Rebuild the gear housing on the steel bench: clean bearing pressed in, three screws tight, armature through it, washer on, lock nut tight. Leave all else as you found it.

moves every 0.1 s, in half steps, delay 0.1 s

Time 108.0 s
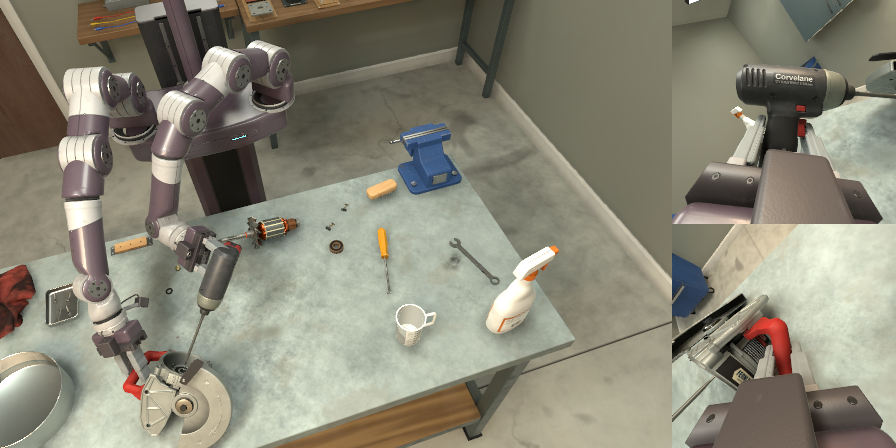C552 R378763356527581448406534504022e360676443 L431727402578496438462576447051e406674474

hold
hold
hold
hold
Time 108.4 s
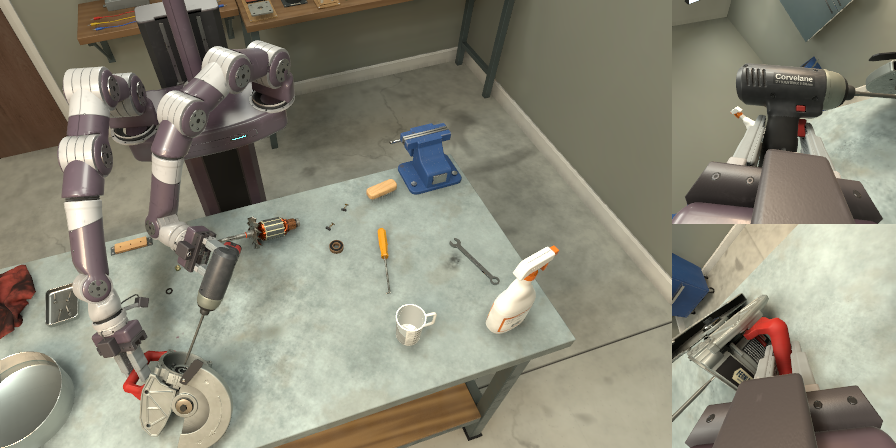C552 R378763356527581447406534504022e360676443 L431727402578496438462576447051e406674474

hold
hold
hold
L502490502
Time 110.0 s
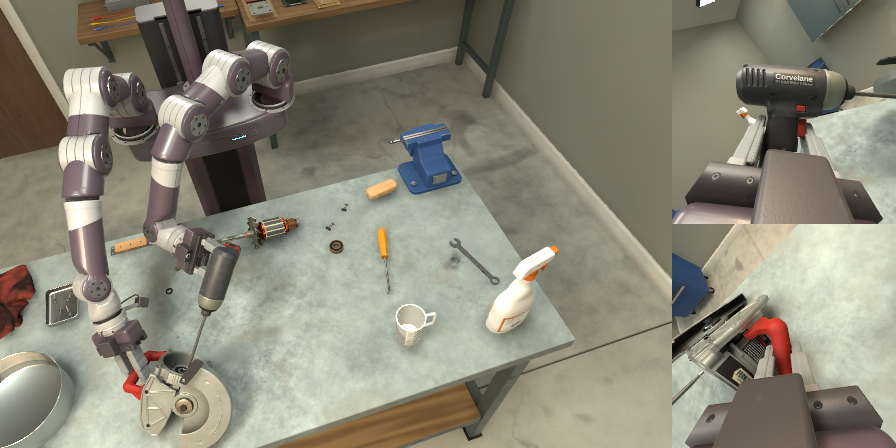C552 R378763356527581448406534504022e360676443 L431725401581492441466576444051e406676473

hold
hold
hold
hold
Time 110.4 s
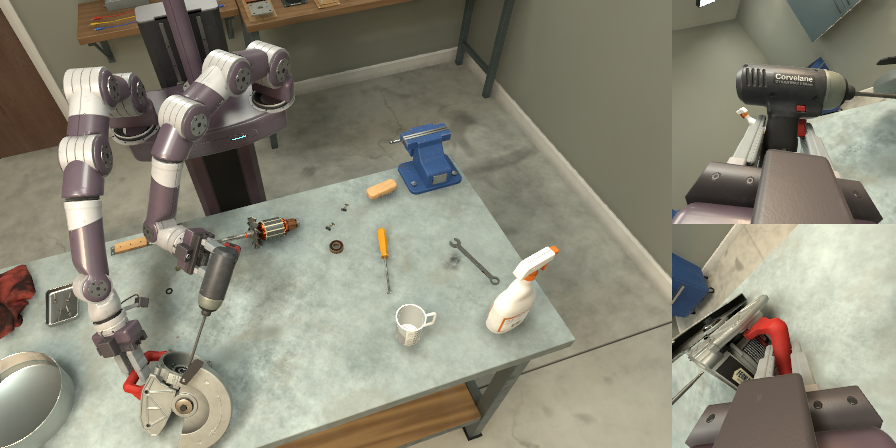C552 R378763356527581448406534504022e360676443 L431725401581492441466576444051e406676473

hold
hold
hold
hold
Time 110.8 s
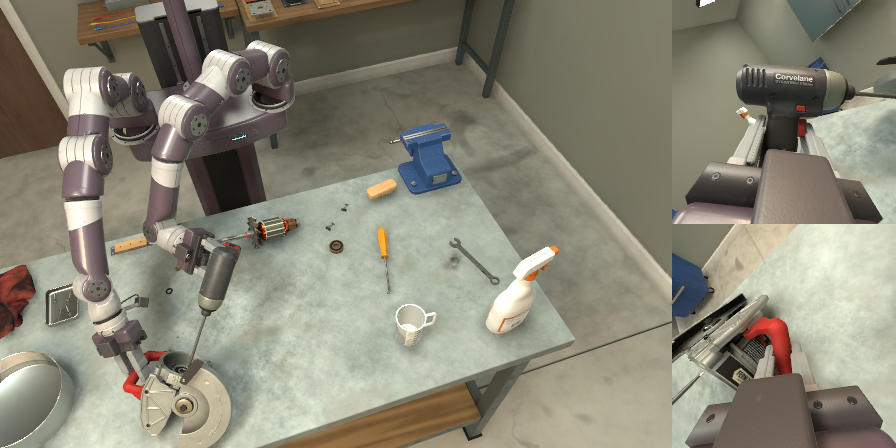C552 R378763356527581448406534504022e360676443 L431725401581492441466576444051e406676473

hold
hold
hold
hold
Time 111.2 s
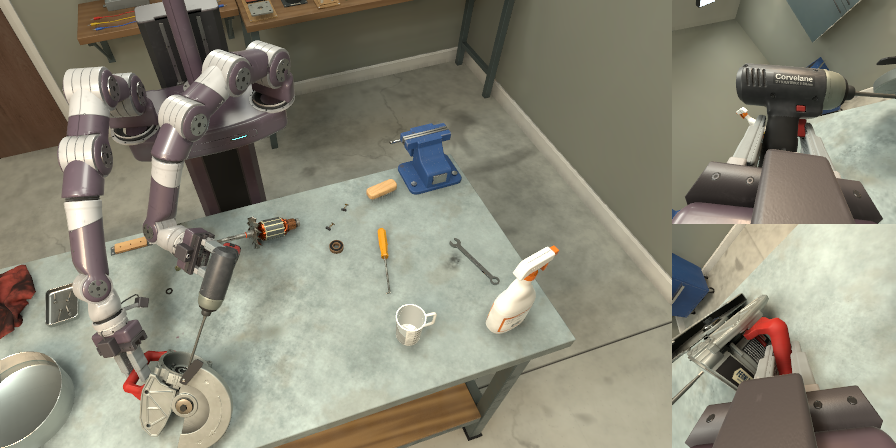C552 R378763356527581448406534504022e360675443 L431725401581492441466576444051e406676473

hold
hold
hold
hold
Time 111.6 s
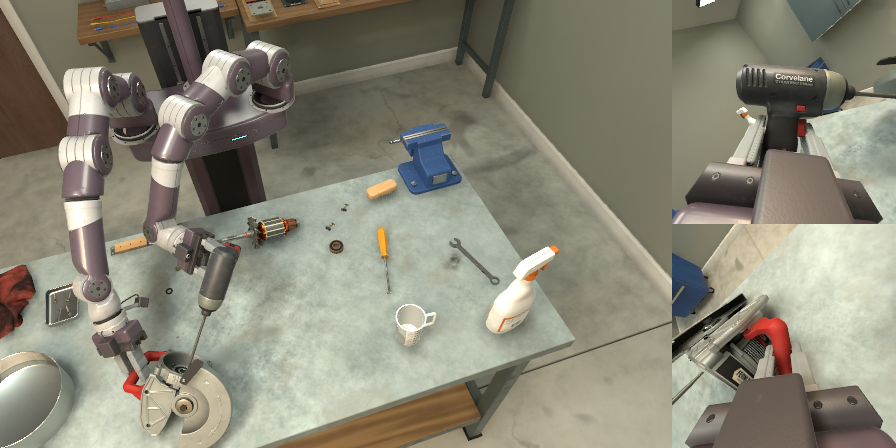C552 R378763356527581448406534504022e360676443 L431725401581492441466576444051e406676473

hold
hold
hold
hold
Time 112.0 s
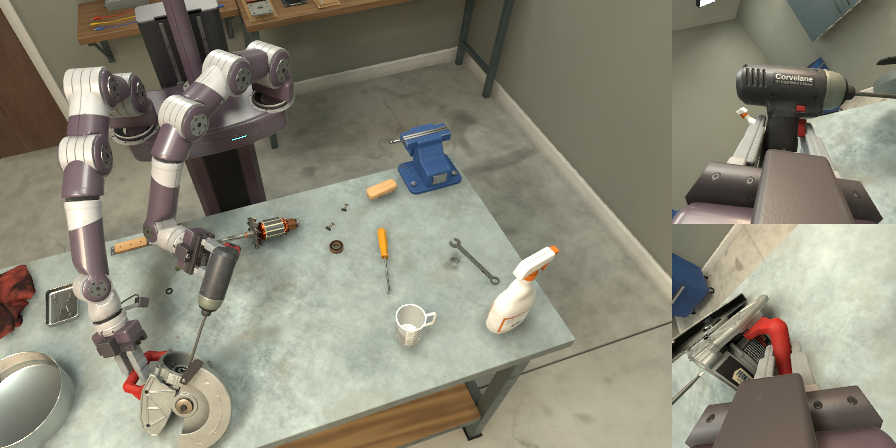C552 R378763356527581447406534504022e360676443 L431725401581492441466576444051e406676473

hold
hold
hold
hold
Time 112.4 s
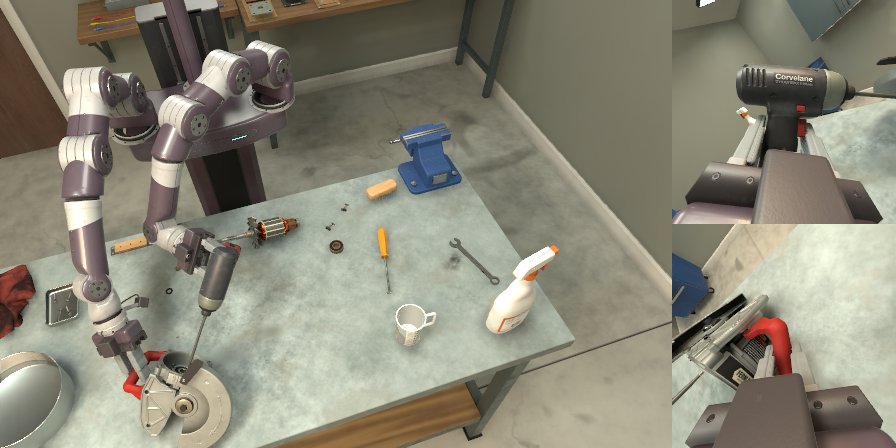C552 R378763356527581448406534504022e360675443 L431725401581492441466576444051e406676473

hold
hold
hold
hold
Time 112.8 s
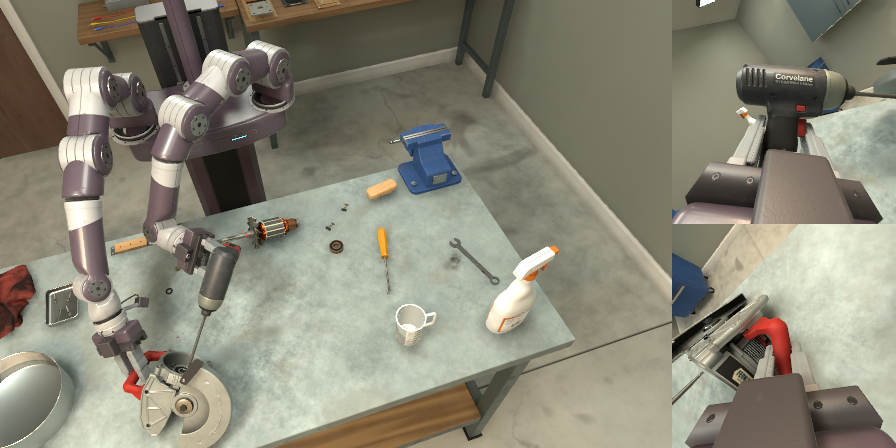C552 R378763356527581448406534504022e360676443 L431725401581492441466576444051e406676473

hold
hold
hold
hold
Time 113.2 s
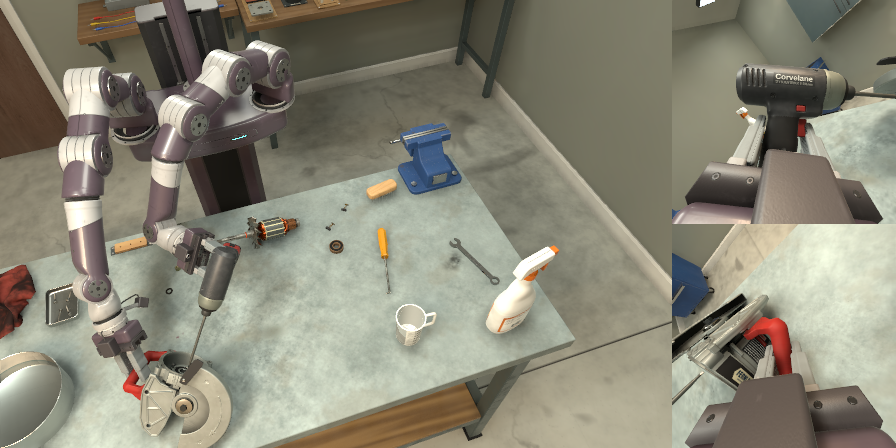C552 R378763356527581448406534504022e360675443 L431725401581492441466576444051e406676473

hold
hold
hold
hold
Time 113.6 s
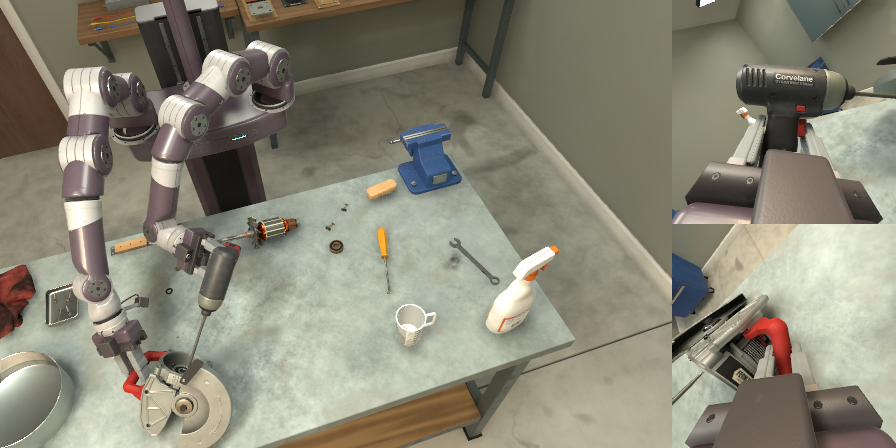C552 R378763356527581448406534504022e360675443 L431725401581492441466576444051e406676473

hold
hold
hold
hold
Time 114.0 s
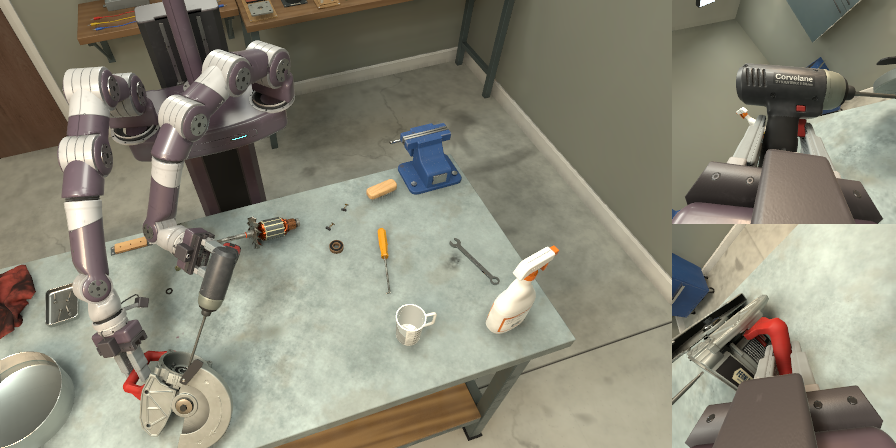C552 R378763356527581447406534504022e360676443 L431725401581492441466576444051e406676473

L502496502
L502498502
L502498500
L500500498
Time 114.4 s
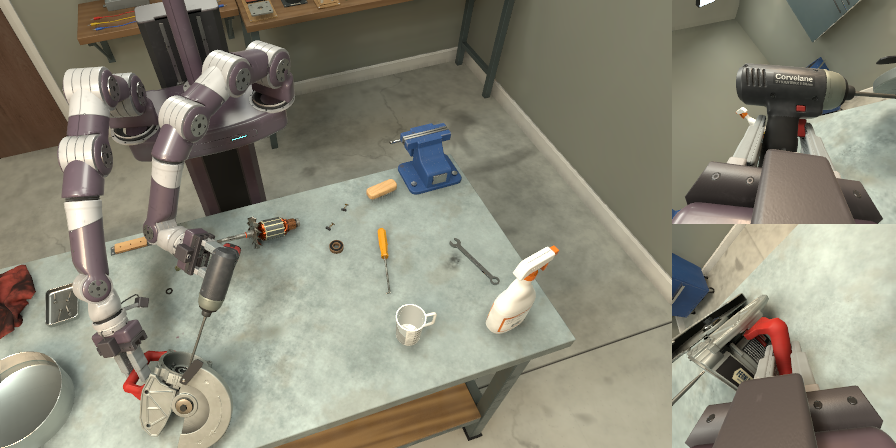C552 R378763356527581447406534504022e360675443 L431726401581492441467576444051e406677473

L498500498
L498500500
hold
L500496502
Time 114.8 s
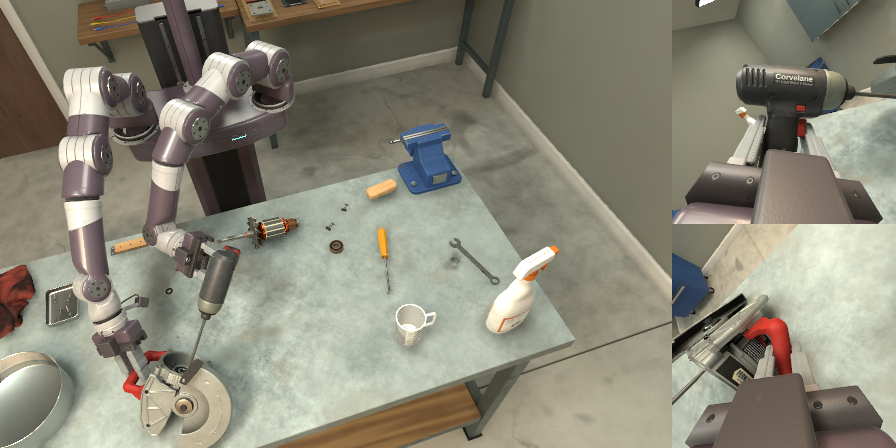C552 R378763356527581448406534504022e360675443 L431727400581492441466576444051e406679473

L500496500
L500498500
hold
L502496502
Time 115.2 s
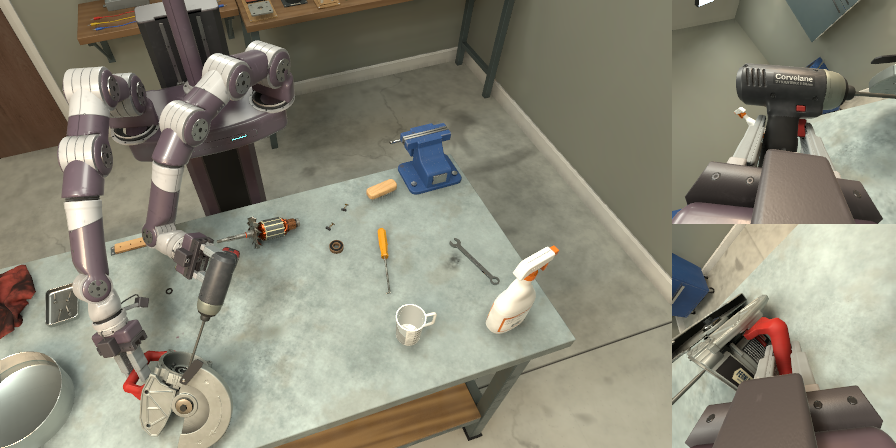C552 R378763356527581448406534504022e360675443 L430728399581492441466576444051e406680473

L502496502
L500496500
L500496500
L500498500
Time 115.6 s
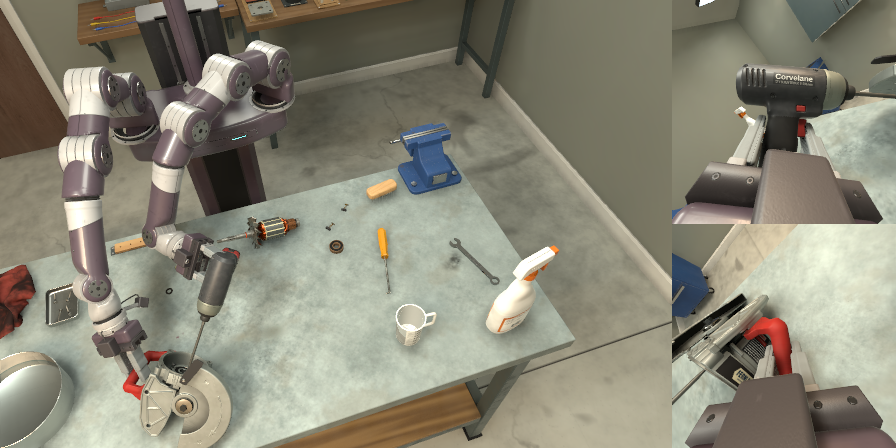C552 R378763356527581447406534504022e360676443 L430728399581492442467575444051e406680472

hold
L498498498
L498498498500502498500
hold
